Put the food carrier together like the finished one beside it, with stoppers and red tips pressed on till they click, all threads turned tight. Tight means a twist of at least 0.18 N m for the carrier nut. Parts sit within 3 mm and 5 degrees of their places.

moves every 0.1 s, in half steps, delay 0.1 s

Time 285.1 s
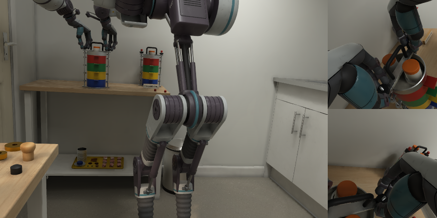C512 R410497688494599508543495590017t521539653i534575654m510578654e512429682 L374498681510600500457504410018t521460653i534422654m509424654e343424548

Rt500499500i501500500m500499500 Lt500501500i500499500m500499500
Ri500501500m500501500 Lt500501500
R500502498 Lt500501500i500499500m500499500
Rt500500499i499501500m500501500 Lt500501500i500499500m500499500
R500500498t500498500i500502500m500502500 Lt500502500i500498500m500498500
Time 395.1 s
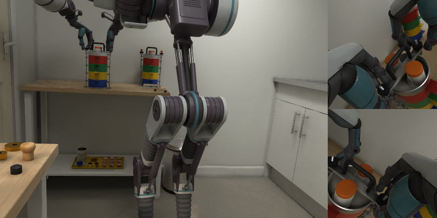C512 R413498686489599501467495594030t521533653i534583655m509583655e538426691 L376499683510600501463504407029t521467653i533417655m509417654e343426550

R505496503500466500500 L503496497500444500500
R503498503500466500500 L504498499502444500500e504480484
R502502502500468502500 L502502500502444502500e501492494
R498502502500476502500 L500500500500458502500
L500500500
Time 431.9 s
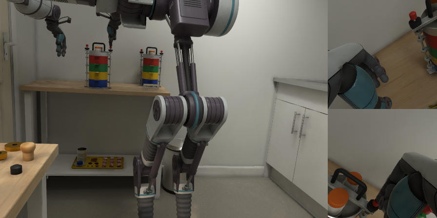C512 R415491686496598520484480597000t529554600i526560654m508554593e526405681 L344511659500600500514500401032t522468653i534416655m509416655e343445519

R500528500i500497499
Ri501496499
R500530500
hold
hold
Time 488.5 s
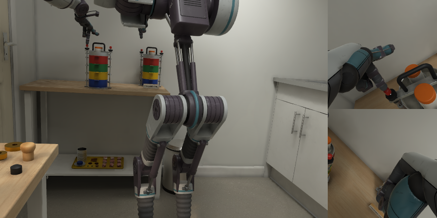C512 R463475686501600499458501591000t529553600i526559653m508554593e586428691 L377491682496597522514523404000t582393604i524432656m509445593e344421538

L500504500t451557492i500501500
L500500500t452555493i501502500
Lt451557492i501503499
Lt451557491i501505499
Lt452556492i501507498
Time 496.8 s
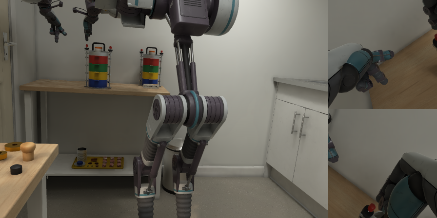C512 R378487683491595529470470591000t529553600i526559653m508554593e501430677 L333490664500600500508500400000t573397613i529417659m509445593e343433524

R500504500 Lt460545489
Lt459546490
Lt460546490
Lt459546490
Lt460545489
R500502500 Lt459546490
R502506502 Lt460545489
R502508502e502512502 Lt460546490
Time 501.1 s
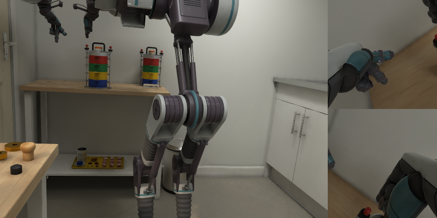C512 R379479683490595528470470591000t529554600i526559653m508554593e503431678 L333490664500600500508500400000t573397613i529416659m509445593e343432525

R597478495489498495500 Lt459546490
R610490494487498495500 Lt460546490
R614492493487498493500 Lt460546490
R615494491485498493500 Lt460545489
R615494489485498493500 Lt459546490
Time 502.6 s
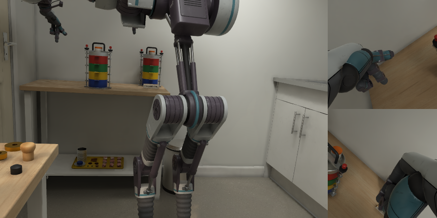C512 R453470676499600500462499593000t529554600i526559653m508554593e570432694 L333490664500600501508501400000t573396612i529416659m509445593e343432524

Lt460546490
Ri500502501 Lt459546490
Rt500501509i499512504m500500505 Lt460546490
Rt498492534i498529505m499502524 Lt460546490
Rt494462552i498548504m498527550 Lt460545489
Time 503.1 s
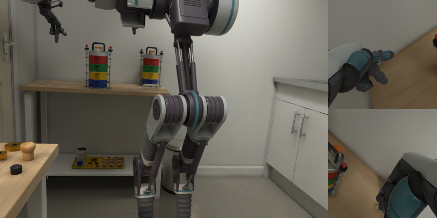C512 R453470676500600500462500593000t529554602i526562654m508554594e570432694 L333490664500600500508500400000t573397613i529416659m509445593e343432524

Rt493440542i503553499m498566553 Lt460546490
Rt494441519i505547495m499565536 Lt460546490
Rt498466502i502526495m500544512 Lt459546490
Rt499485497i503514496m500522500 Lt460546490
Rm500511499 Lt460546490
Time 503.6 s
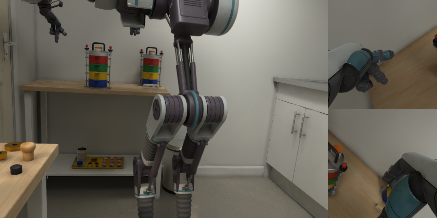C512 R453470676500600500462500593114t522489653i528626655m506621655e570432694 L333490664500600500508500400000t573397613i529416659m509445593e343432525

R500500498 Lt460545489
Lt460546490
R500500500 Lt460546490
Lt463542493i501498500
Lt463544503i500490501m500500507
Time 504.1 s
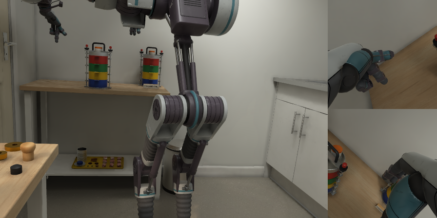C512 R453470676500600500462500593119t521486652i530625655m506630654e570432694 L333490664500600500508500400000t574396612i529416659m509445593e343432524

Lt459557527i500475499m499495527
Lt457578539i499466497m497468552
Lt455602545i498464494m497438553
Lt444625548i498473494m497431532
Lt448624550i499482495m501459509
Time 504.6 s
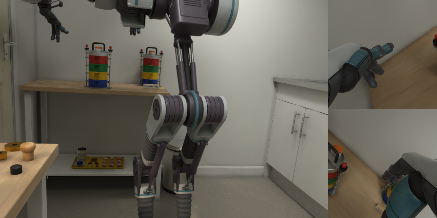C512 R453470676500600500462500593119t521486652i530625655m506630654e570432694 L333490664500600500508500400000t583391601i528382657m505404652e343432525

Lt444628549m501479500
Lt446624547m501492500
Lt445626546
Lt446626545i499498499
Lt449626545i499498499
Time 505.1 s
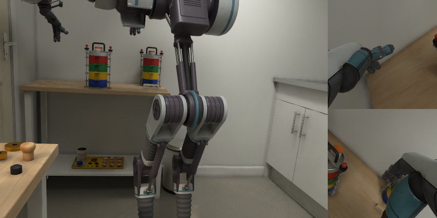C512 R453470676500600500462500593119t521486652i530625655m506630654e570432694 L333490664500600500508500400002t581392604i528370653m506370655e343432525

Lt445627545
Lt447628544
Lt445628544
Lt449625545
Lt448628544i500495498
Lt448626544
Lt444631543
Lt444630543i501496498
Lt449626544
Lt446627543
Lt448628542
Lt450625544
Lt446630542
Lt449628543
Lt444628543
Lt445627543i501494498
Lt449628543
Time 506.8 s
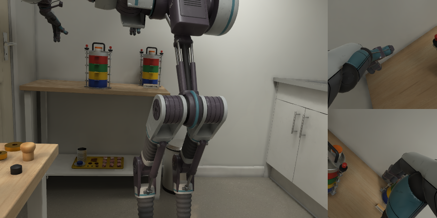C512 R453470676500600500462500593119t521486652i530625655m506630654e570432694 L333490664500600500508500400001t579393605i528373654m506370655e343432525

Lt445630541
Lt446627542
Lt449625544
Lt445628542
Lt447628542
Lt449624544
Lt446625543
Lt445627543
Lt444628543
Lt447628542
Lt450627542
Lt446630540
Lt446625543
Lt445628542
Lt445627542
Lt449625542
Lt445628541
Lt449625542i501497499
Lt448627542
Lt445630540
Lt445627543
Lt445629542
Lt449627541
Lt450625542
Lt446629541
Lt449628543
Lt445628543
Lt449626543
Lt444630541
Lt445629542
Lt449625543
Lt447626541
Lt450625542
Lt448625543
Lt444628542
Lt448626544
Lt444628542
Lt447627541
Lt450628542
Lt449625542
Lt445628541
Lt443631542
Lt445628542
Lt450625542
Lt447627540
Lt450623542
Lt446625543
Lt446626542
Lt445628542
Lt447628541
Lt446626541
Lt450623542
Lt450625542
Lt446627541
Lt448626543
Lt445630542
Lt445629541
Lt445625543
Lt446628541
Lt447629539
Lt446628540
Lt448628540
Lt446626540
Lt451623541
Lt450625541
Lt446627540
Lt449626543
Lt448626543
Lt447628541
Lt449628543
Lt444627543
Lt448624544
Lt449626543
Lt447628541
Lt449628543
Lt445628542
Lt444628542
Lt449625543
Lt447627541
Lt450625541
Lt446625543
Lt445628542
Lt444627542
Lt450625542
Lt447627540
Lt450623542
Lt446625542
Lt446626542
Lt445628542
Lt448628540
Lt446626541
Lt450623542
Lt450625542
Lt446627540
Lt449626543
Lt445630541
Lt446629540
Lt446625543
Lt447628540
Lt446630540
Lt445628540
Lt448628540
Lt448626540
Lt451625541
Lt447625542
Lt446627541
Lt445627542
Lt450625542
Lt446628540
Lt450623542
Lt446625542
Lt446630540
Lt449626543
Lt447627541
Lt446628541
Lt449625543
Lt445628541
Lt447628540
Lt446624543
Lt447628540
Lt450627540
Lt448627540
Lt446628540
Lt449628542
Lt450627541
Lt447627541
Lt449626543
Lt445627543
Lt444630541
Lt444631541
Lt447628540
Lt447627539
Lt451624540
Lt447627539
Lt446630539
Lt447627541
Lt447628540
done
